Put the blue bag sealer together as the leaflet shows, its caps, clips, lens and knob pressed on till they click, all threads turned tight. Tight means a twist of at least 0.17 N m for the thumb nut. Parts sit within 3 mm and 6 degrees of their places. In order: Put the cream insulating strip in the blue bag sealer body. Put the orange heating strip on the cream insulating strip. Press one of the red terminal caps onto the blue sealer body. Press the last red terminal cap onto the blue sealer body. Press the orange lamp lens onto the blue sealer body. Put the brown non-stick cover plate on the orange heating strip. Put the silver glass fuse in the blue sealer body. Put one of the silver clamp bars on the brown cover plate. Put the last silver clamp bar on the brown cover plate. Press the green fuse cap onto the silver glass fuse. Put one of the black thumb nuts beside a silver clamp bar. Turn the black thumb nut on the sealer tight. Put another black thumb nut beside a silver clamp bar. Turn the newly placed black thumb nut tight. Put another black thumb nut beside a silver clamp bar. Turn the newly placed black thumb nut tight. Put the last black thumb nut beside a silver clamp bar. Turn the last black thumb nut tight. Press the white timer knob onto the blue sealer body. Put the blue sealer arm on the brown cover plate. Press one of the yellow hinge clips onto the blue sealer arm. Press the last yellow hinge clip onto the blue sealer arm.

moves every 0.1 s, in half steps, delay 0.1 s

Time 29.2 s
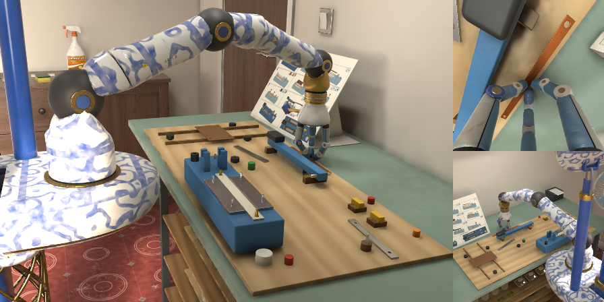C518 R561608572500600500594500533008t500490648i511507647m489507647e493522534

Rt500500499i495496499
Ri494495499
Rt500504499i497496498m503498499
Rt500508497i493495496m507496497
Rt500509496i493494494m508496496
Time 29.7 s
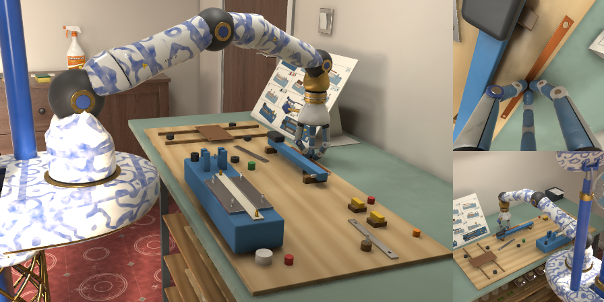C518 R561608572500600500594500533007t500489648i508506648m488507647e493522534

hold
Ri495493496
hold
hold
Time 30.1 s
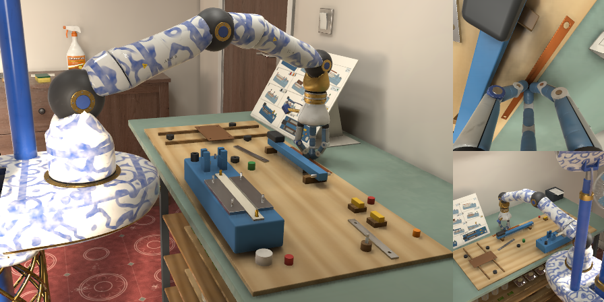C518 R561608572500600500594500533002t500490647i505508646m493504644e493522534

R502494500
R502482500
R500466498
R495452495
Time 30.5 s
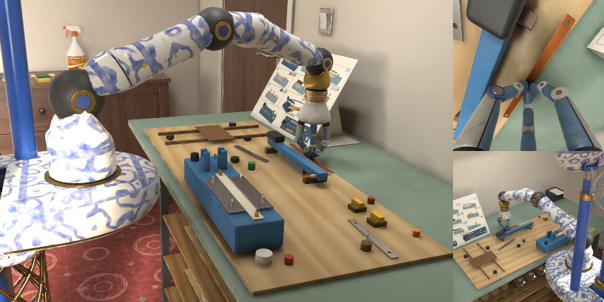C518 R561605572500600500594500533002t500491647i506508647m493504644e493520534

R492436483
R486428472
R476428457
R468434444
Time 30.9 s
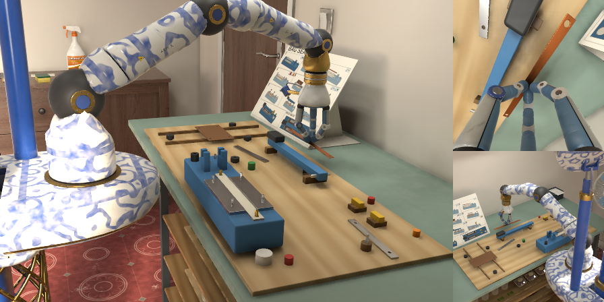C518 R558591566501600501594499533002t500491647i506508647m493504644e488509529

R462444433
R459456425
R457468421
R456476419
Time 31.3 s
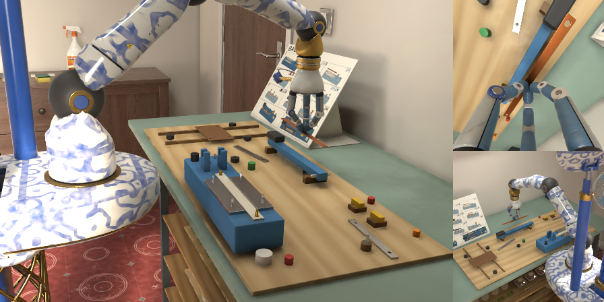C518 R550581552501600501594499533002t500491647i506508647m493504644e479493520

R456480417498502502500
R456482417
R456482417
R456482417
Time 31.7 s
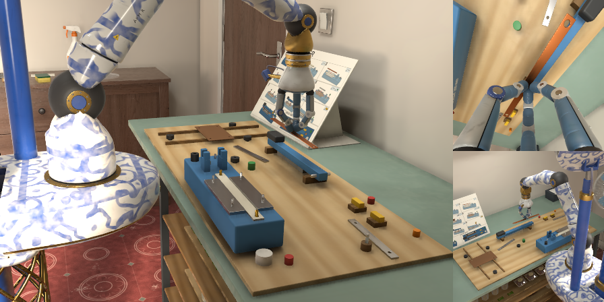C518 R541578534501600500594499533002t500491647i506508647m493504644e469483511

R454482418
R454482418
R456484417
R456484417
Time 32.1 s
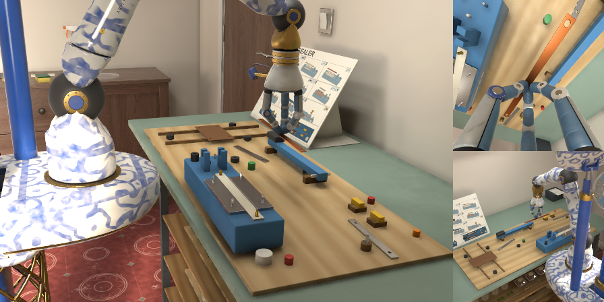C518 R532574517501600500595499533002t500491647i506508647m493504644e459476504

R456486417
R454488418
R456492417
R456496417
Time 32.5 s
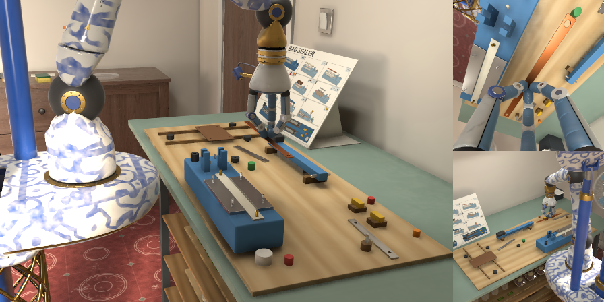C518 R522572500501600500595499533002t500491647i506508647m493504644e449472498

R456504415
R454512420
R457524423
R462536431
